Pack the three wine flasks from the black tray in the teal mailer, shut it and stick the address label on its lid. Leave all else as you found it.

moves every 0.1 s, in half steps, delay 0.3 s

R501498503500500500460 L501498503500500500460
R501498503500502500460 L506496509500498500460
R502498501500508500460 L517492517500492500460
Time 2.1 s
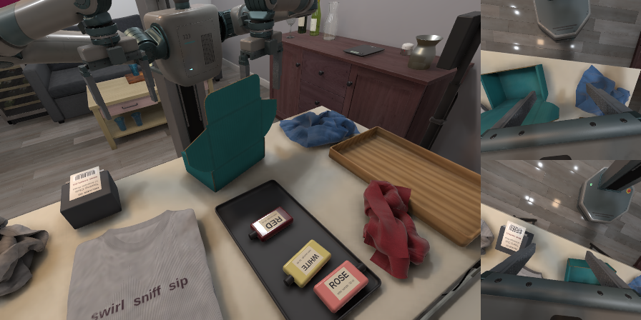C539 R418575408500600500571500570128e337528418 L513583436500600500571500570128e553527510

R504498498500516500474e507506493 L538486533500484500460
R509496494500526500500 L560480551500474500460
R512498494500534500500e514508487 L576476565500466500483
R514496490500540500500e515502489 L587474575500460500500
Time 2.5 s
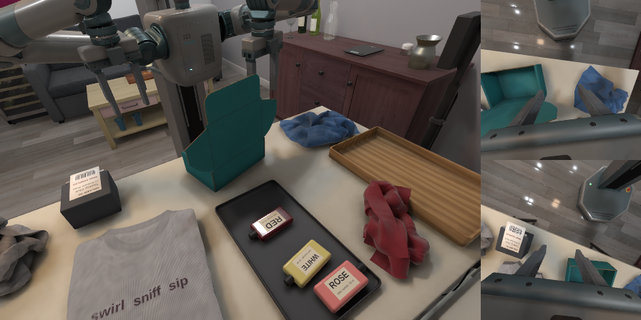C539 R418575407500600500573500568062e337528418 L514583437500600500569500572072e554527511

R514498490500544500500 L593472579500456500500
R512498489498544499500 L595470581500456500500
R512498489497544501500 L595470581500456500500
R512498489499542502500 L595470581500458500500
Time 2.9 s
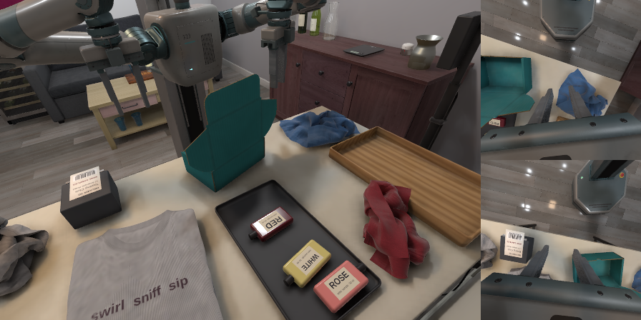C539 R420575406500600500586500551062e339529417 L528579448500600500553500585040e564525522

R512498489500542500500 L595472581502458501500
R512498489500542500500 L595472581502458501500e538488589
R512498489498544499500 L593470579500456500500
R512496489500544500500 L592470581501456498500
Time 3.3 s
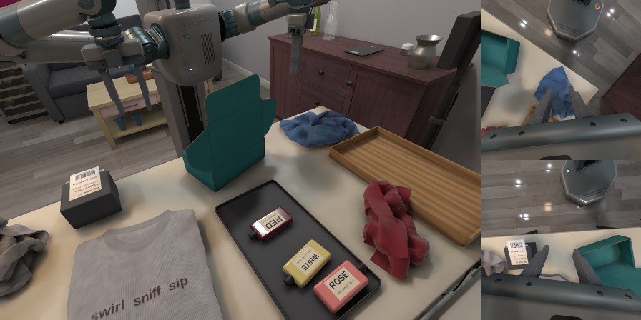C539 R423575403500600500596500526062e341527416 L545574462500600499528501596040e574523538

R512496489500542500500 L592472578501458498500e520478584
R512498489500538500500 L588474573500460500500e512470581
R510498492498532499500e515498493 L573476560500468500500e508476566
R508498496498524499500 L553482546500476500500e505490545
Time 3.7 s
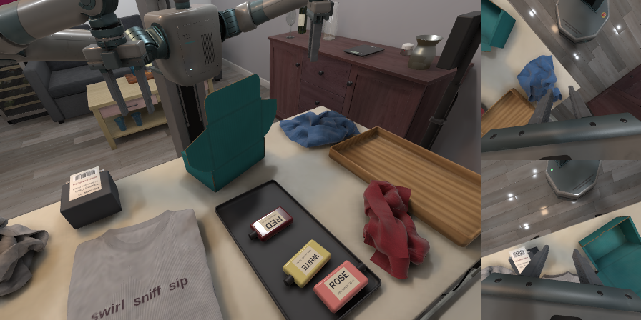C539 R425575401500600500600500499062e343526415 L561569476500600500501500600040e581521555

R504498498500514500500 L531488529501486498500
R503498499500506500500
hold
L501498503500500500500
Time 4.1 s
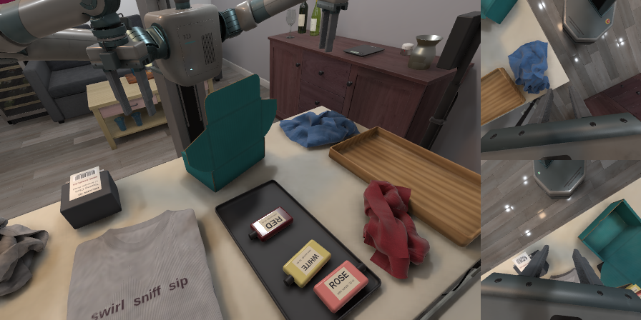C539 R427575399500600500598500481062e345525414 L574565486500600500482500598040e582517568

hold
hold
hold
R498498503
R498496506 L498498506
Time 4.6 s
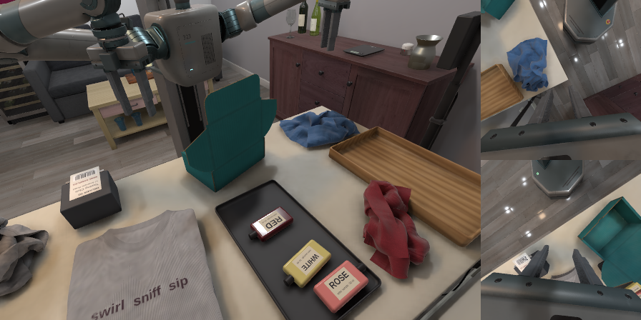C539 R427575399500600500598500479062e345525414 L575565487500600500481500598040e583517570

hold
hold
hold
hold
hold
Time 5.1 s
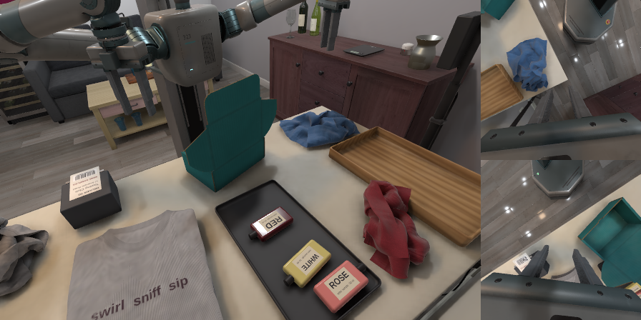C539 R427574399500600500598500479062e345525414 L575565487500600500481500598040e583517570

B504494502
B509486505
B516476508
B522467510
B527459513
B531453515
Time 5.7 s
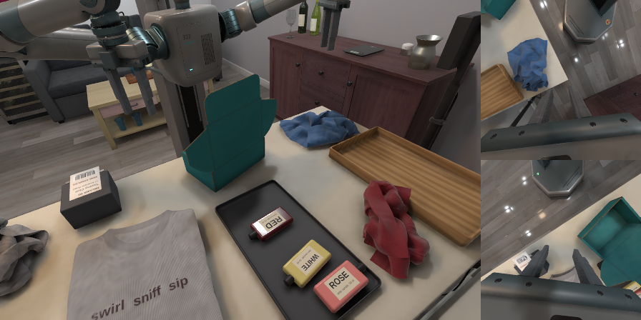C539 R427574397500600499598500480062e345525410 L575565487500600499480500598040e582517568

B535448517
B537445518
B538444518
B537445518
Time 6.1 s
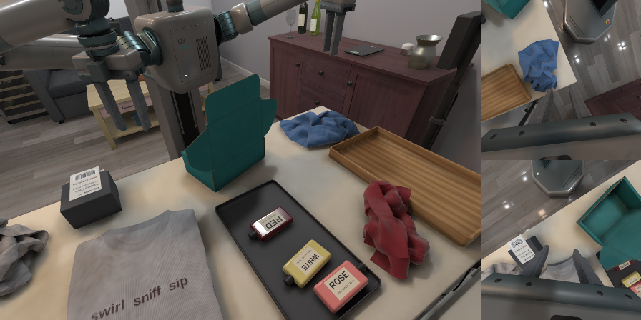C539 R429574377500600500599500483062e347525388 L573565472500600500477500597040e577517554

B536447518
B533450517
B530455514
B525462512
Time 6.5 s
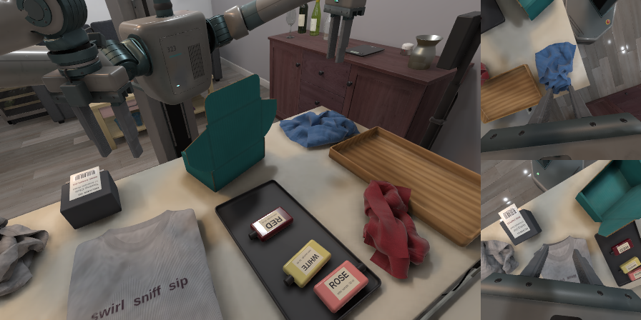C539 R433575349500600500599500489062e350525356 L572565451500600500471500596040e572517534

B519471510
B513480507
B507489503
hold
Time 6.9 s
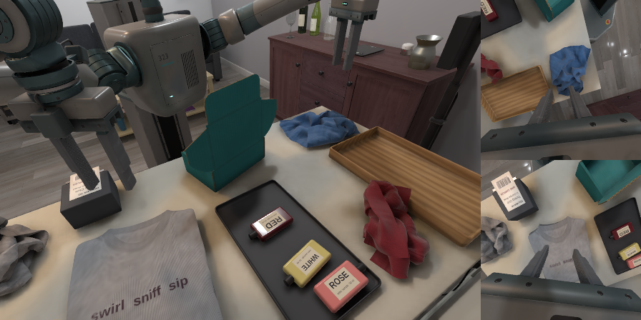C539 R438575327500600500600500493062e355525330 L572565435500600500467500594040e568517518

hold
hold
hold
hold
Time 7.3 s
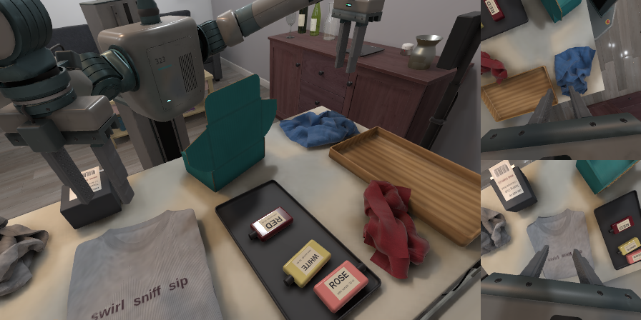C539 R439574320500600500600500494062e356525323 L572565430500600500466500594040e567517514

hold
hold
hold
R510502507500504500500
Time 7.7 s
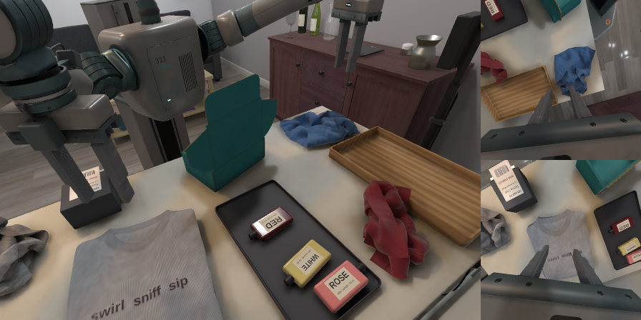C539 R439574321500600500600500494062e356525323 L572565431500600500466500594040e567517513

R523506509500508500500
R546514515500514500500
R568520521500520500500
R590530528500528500500
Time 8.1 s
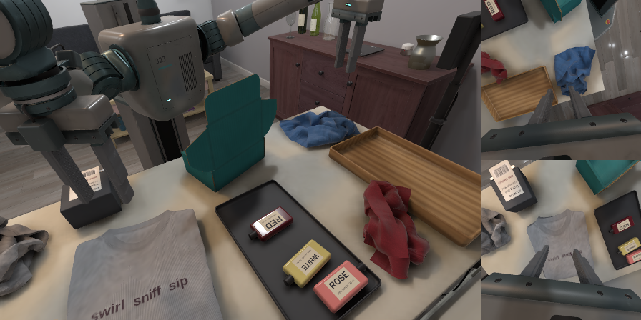C539 R440574321500600500600500494062e356525323 L572565431500600500466500594040e567517513

R605534531500534500500e602450490
R614538535498536499500e614450494
R617538535498538499500e622456497
R619540536499538497500e626466500
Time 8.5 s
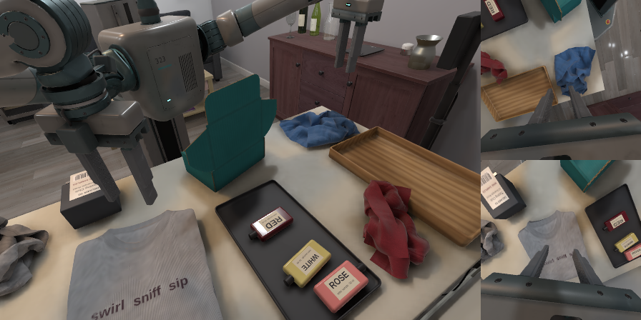C539 R450578324499600500598501482062e366519321 L572565430500600500466500594040e567517513

R617540535499538497500e629474504
R617540535499538497500e630480510
R617538535499538497500
R619538536499538497500
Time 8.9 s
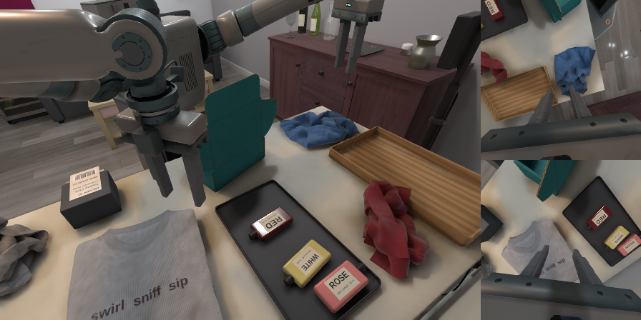C539 R471585329499600500592501461062e387511321 L572565431500600500466500594040e567517513

R617540535499538497500
R605550531499538497500
R589558525499538497500e604516521
R565564518499534497500
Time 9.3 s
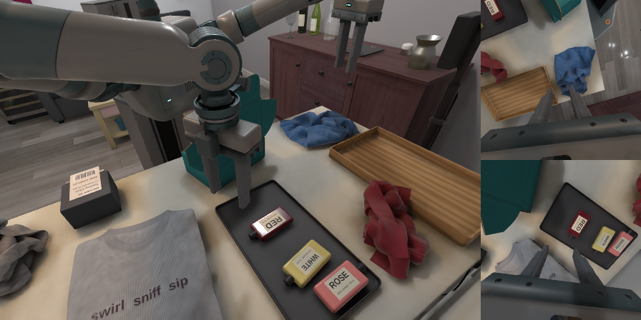C539 R492593336499600500580501440062e410508323 L572565431500600500466500594040e567517513

R544562511499528497500e558536504
R521552505499520497500e532544493
R506540502499514497500e515542489
R499522502e507530490
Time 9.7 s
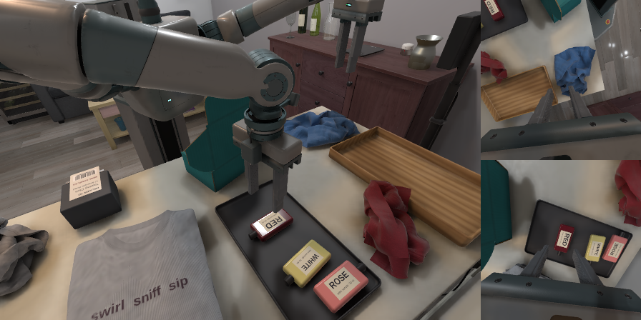C539 R509603341499600500565501424062e429510327 L572565431500600500466500594040e567517513

R499508502500504500500e505516496
R499500502
hold
hold
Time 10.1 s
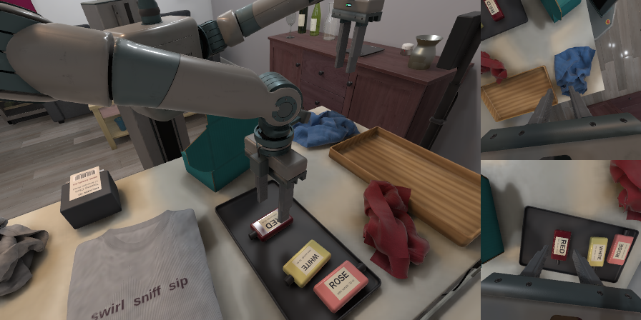C539 R511611341500600500556500417062e432516325 L572565431500600500466500594040e567517514

R497498501
hold
R496498499
R497498498
hold
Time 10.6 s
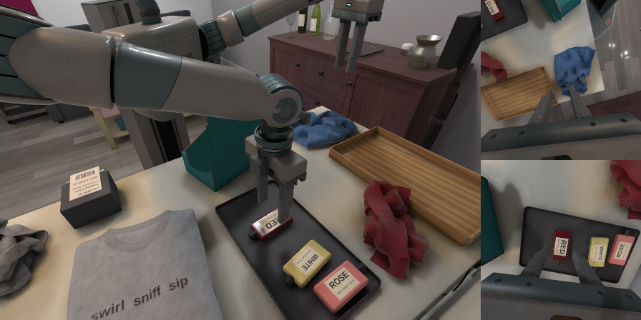C539 R511611341500600500556500417062e432517325 L572565431500600500466500594040e567517513

hold
hold
R497508501
R494520501
R493538500
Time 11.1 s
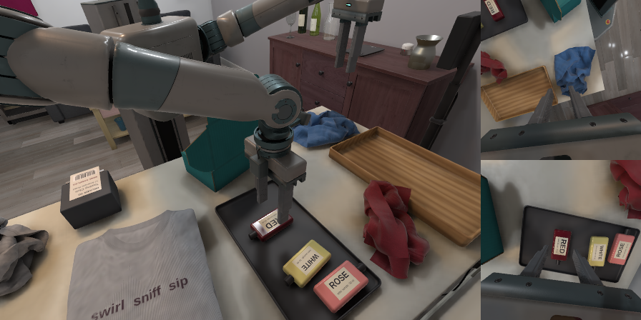C539 R511611341500600500556500417062e432517325 L572565431500600500466500594040e567517513

R491550499
R494554498
R494548498
R497536501
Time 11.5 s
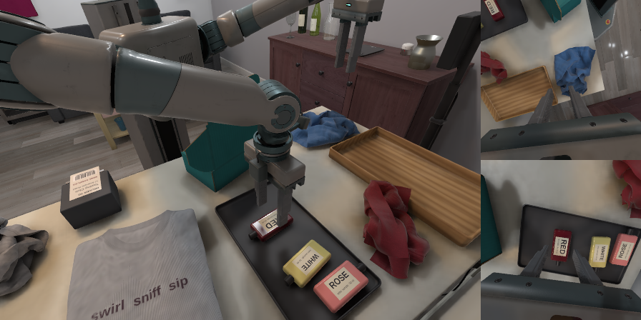C539 R511615341500600500556500417062e432518325 L572565431500600500466500594040e567517513

R499524502
R499510502
hold
hold
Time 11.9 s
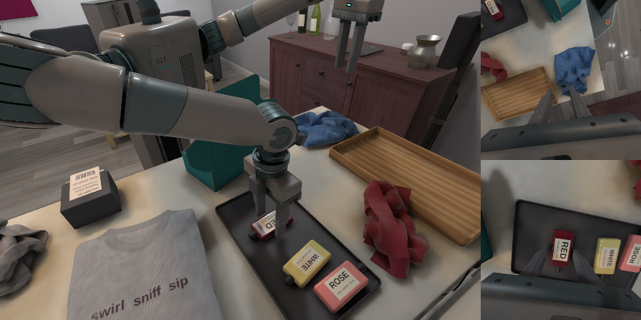C539 R510624340499600500556500417062e433523323 L572565431500600500466500594040e567517513

R499498502501500498493
hold
R499498502500500500493
hold
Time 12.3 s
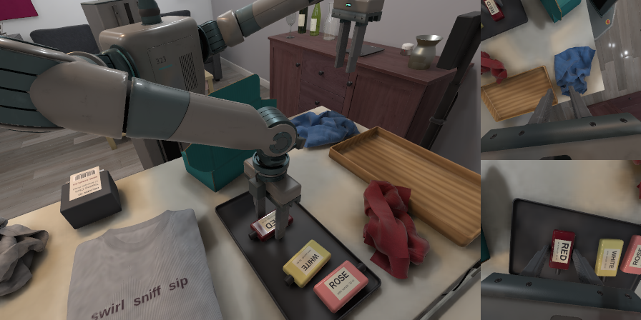C539 R510625340500600500556500417062e434524323 L572565431500600500466500594040e567517513

R497498501498500499493
hold
hold
R499498502500500500504
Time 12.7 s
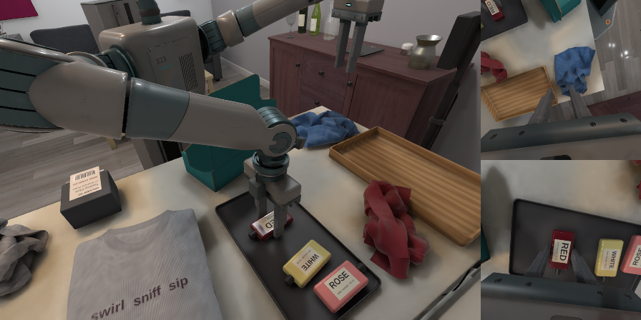C539 R510625340500600500556500417052e433524323 L572565431500600500466500594040e567517513

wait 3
R498490499
R498478499
R499454502e498476506
R499434502e496466509
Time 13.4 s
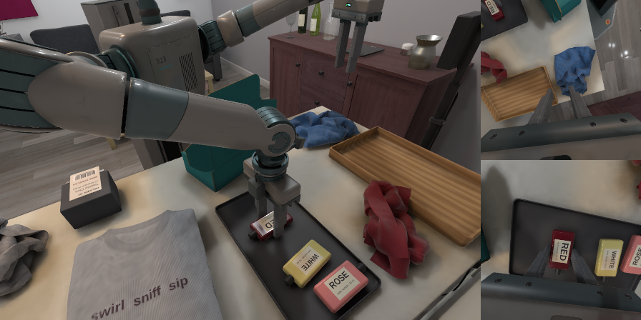C539 R510625340500600500556500417052e433524323 L572565431500600500466500594040e567517513

R499408502e489454512
R497394501
R497390501
R497402501
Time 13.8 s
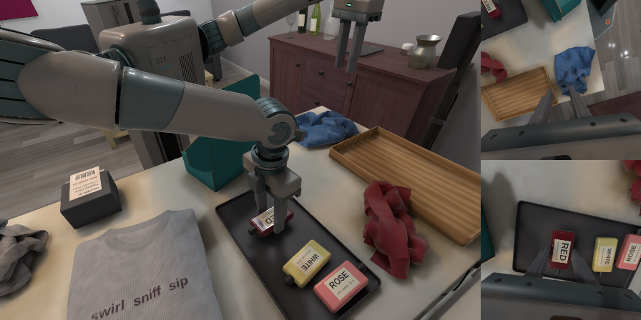C539 R510619340501600500556500417052e432520324 L572565431500600500466500594040e567517514

R498426503
R499450502
R499472502
hold
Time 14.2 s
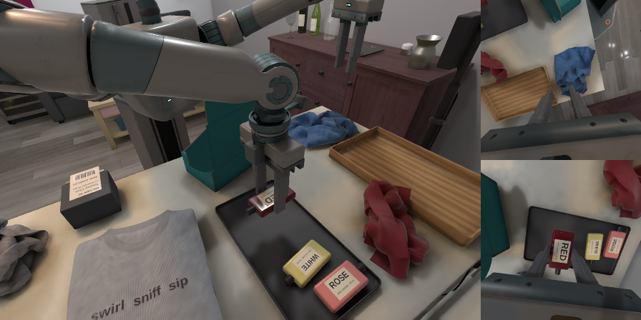C539 R510601340501600500556500417052e428512326 L572565431500600500466500594040e567517514

hold
hold
hold
hold
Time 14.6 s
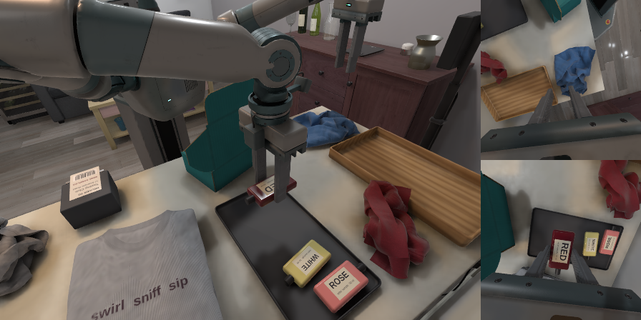C539 R510595340500600500556500417052e427510326 L572565431500600500466500594040e567517513

R499498502
R501498503
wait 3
B499501500
B492506500
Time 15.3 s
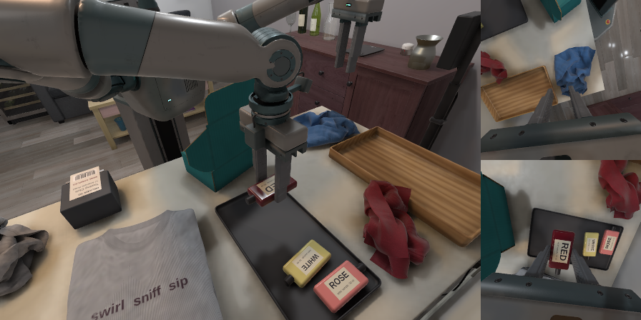C539 R510595340500600500556500417052e427510327 L572565431500600500466500594040e567517513

B480514500
B468522500
B463526500
B466524500
B478516500
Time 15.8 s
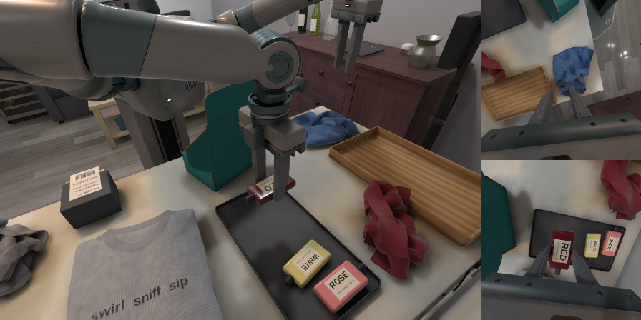C539 R509596343500600501556501417052e426510331 L571566433500600501466499594040e566517518

hold
hold
hold
hold
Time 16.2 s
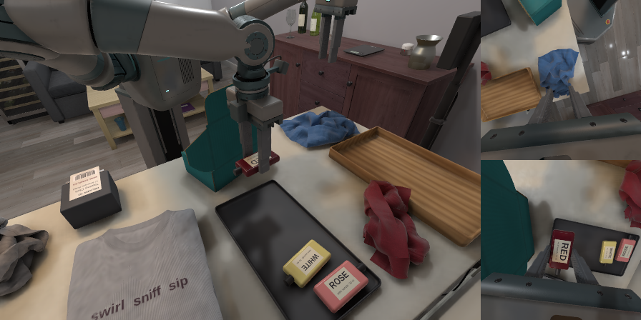C539 R503593362501600499556499417052e421510347 L565564453500600499466501594040e561517534

hold
hold
R499498502
hold
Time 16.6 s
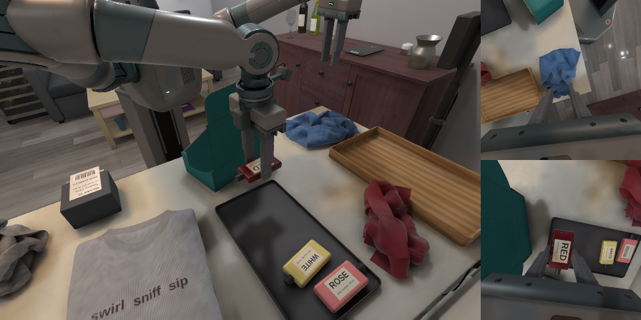C539 R504596359500600501556501417052e421510346 L566565449500600500466499594040e561517533

hold
hold
hold
hold
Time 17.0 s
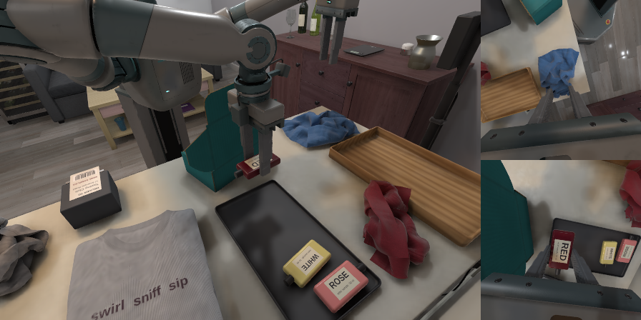C539 R504595360500600500556500417052e421510346 L566565451500600500466500594040e561517533

R488500496
R475502490
R452504479500498500500
R432504468
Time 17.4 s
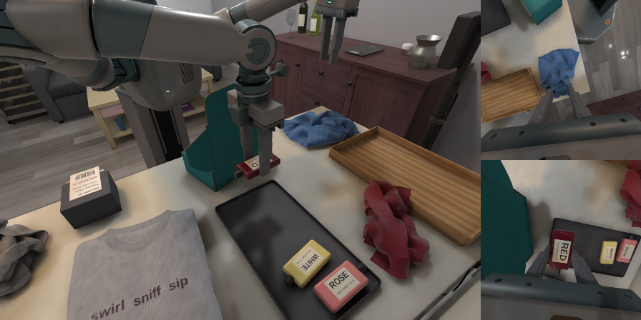C539 R504595360500600500556500417052e421510346 L566565450500600500466500594040e561517533

R410506457500496500500
R395508451500496500500e400518472
R386510447500494500500e391522475
R382512445502494501500e387530477
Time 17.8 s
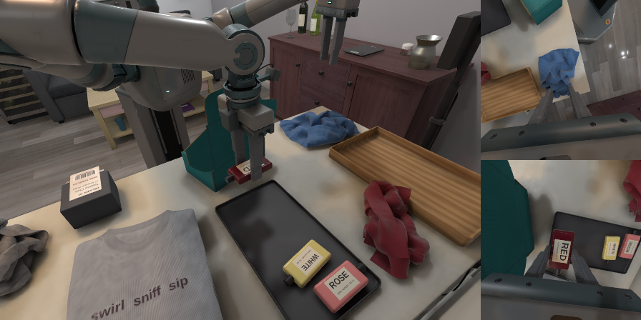C539 R497596357500600500557500418052e414511344 L566565450500600500466500594040e561517533

R384512446501494503500e385554476
R383512451501496503500
R386510465499496502500
R389508484499496502500
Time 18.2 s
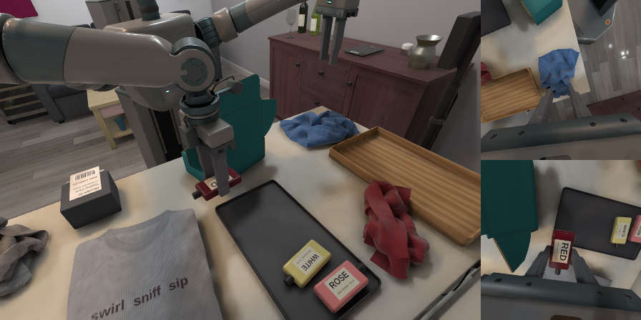C539 R478598347501600500559499419052e394515339 L566565450500600500466500594040e561517533

R397504516499494502500
R404502543
R421500572501496503500
R442498591502496501500e460510509
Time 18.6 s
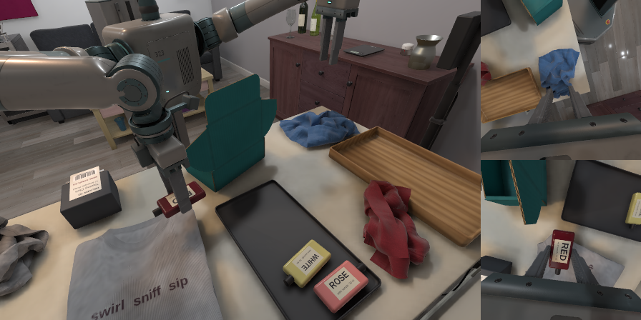C539 R458600340501600500562500421052e373524336 L566565450500600500466500594040e561517533

R469496608502494501500e497488505
R497496617502494501500e530470499
R522498620e567452495
R543498617502496501500
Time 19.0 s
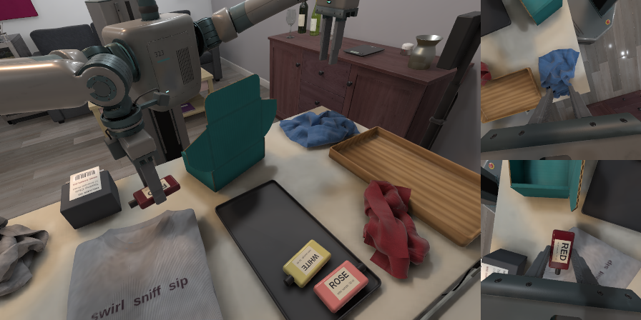C539 R443601350500600500564499423052e359530338 L565565450500600500466500594040e561517533

R561498613502496501500
R573496609501494498500
R585498603501494498500e650442512
R591498597501494498500e655444522
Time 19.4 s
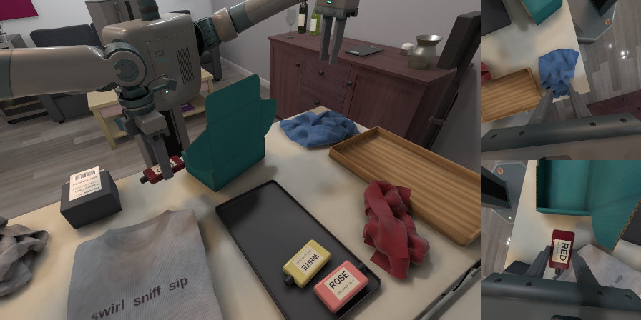C539 R445601370500600499566500425052e367523338 L566565450500600500466500594040e561517533

R595498595e656452531
R594496592503496499500e649460538
R587498585503496499500
R576498572501496498500
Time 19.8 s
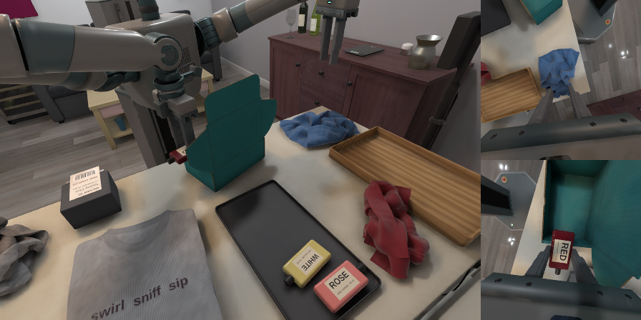C539 R458601387500600499569500427052e392512340 L566565450500600500466500594040e561517533

R557498554501496498500
R537498538
R520498521
hold
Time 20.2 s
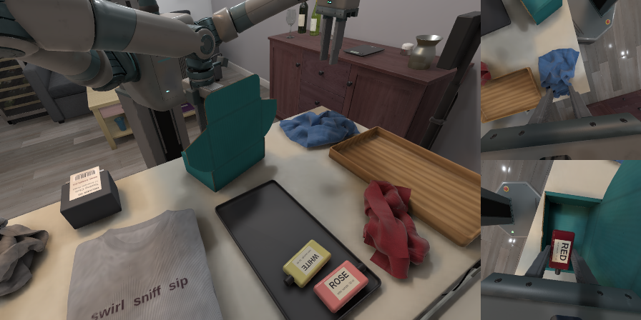C539 R474601402499600500570500429052e416506347 L566565450500600500466500594040e561517533

hold
hold
R498510499
R501524496
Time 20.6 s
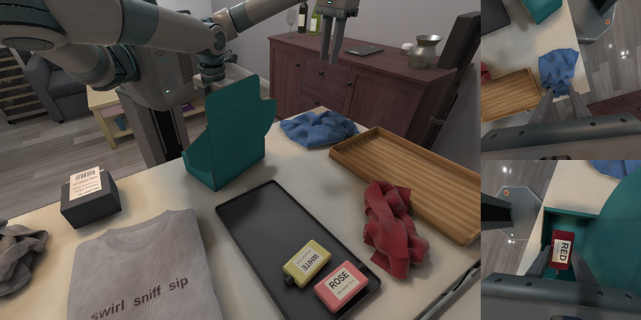C539 R479601407500600500571500430052e423505349 L566565451500600500466500594040e561517533

R503550495
R505570493e527540492
R503584495e533548491
R502586497e533550491
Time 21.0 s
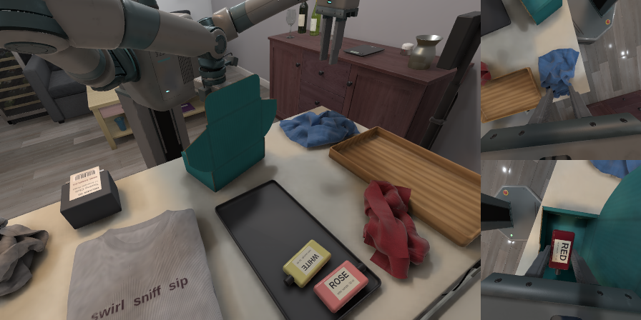C539 R479603406500600500571500430052e424507349 L566565451500600500466500594040e561517533

R500576500e530548492
R500562500
R498540499
R500522500
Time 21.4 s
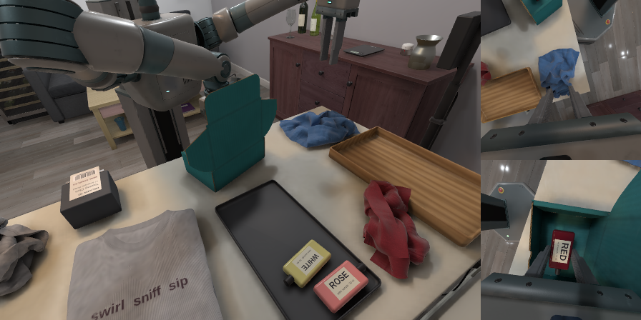C539 R480618405499600500571501430052e429514347 L566565450500600500466500594040e561517533

hold
hold
hold
R497500501500500500512
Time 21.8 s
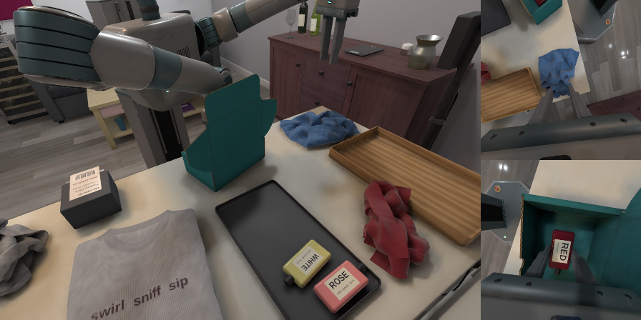C539 R480625405500600500571500430052e432520347 L566565450500600500466500594040e561517533

hold
R497498501
hold
hold
hold
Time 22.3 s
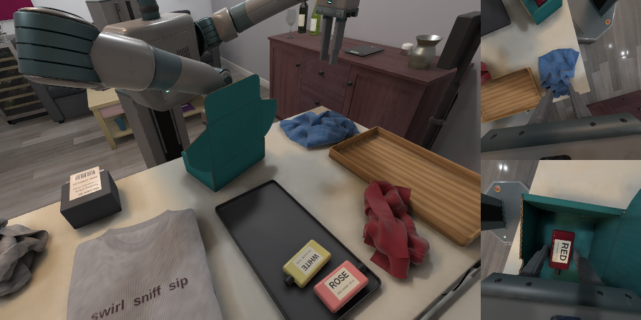C539 R480626405500600500571500430064e432520346 L566565451500600500466500594040e561517533

R499492502
R499482502
R499462502
R497438501
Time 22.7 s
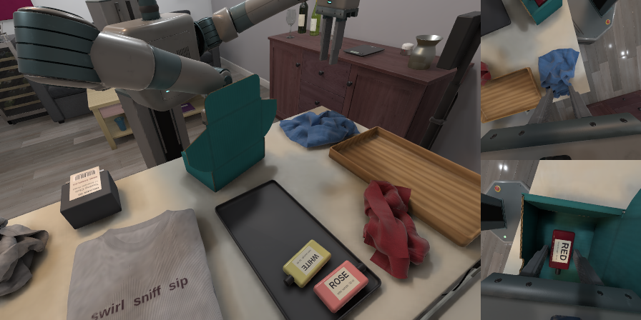C539 R480625405500600500571500430064e432520346 L566565451500600500466500594040e561517533

R494414498e465448508
R489398495
R476402488
R457420475
